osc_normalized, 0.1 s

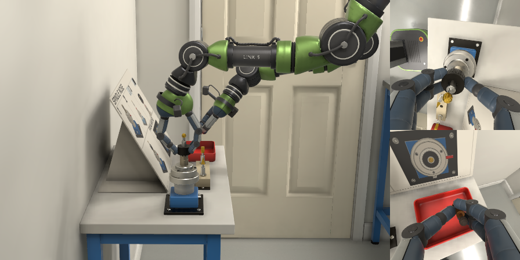R 527 -323 88, 52 -37 -77, -37 -91 19, 0, tips 0 -7 145, 12 7 146, -12 10 147. L 633 70 159, -17 2 -98, 98 -10 -17, 23, tips 0 20 144, 12 -20 146, -12 -20 146. Base. Camera 789 1486 626, -12 -95 -28, -99 13 0

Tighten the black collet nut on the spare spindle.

[0.000, 0.000, 0.000, 0.000, 0.000, 0.000, 1.00, 0.000, 0.000, 0.000, 0.000, 0.000, 0.000, 0.000, 0.000, 0.000, 0.000, 0.000, 0.000, 0.003, -0.005, 0.071, 0.85, 0.000, 0.085, 0.038, 0.000, -0.069, 0.028, 0.000, -0.066, 0.025, 0.000, 0.000, 0.000]
